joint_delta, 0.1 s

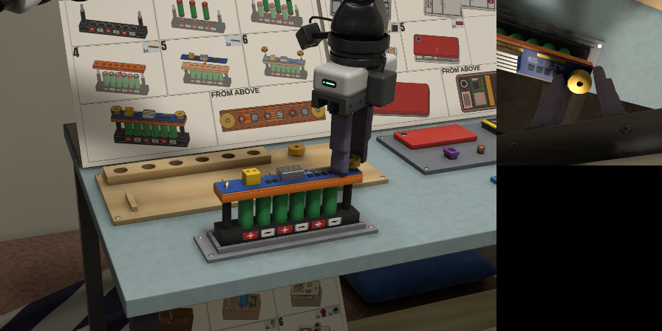R joints -31 102 94 80 77 89 -157, 823 -95 96, 0 0 -100, 95 32 0, 32. Torso joints 616. Base. Camera 297 -695 438, 49 77 -41, 85 -53 1

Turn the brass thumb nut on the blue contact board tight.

R500500500500500500440500 B500500500
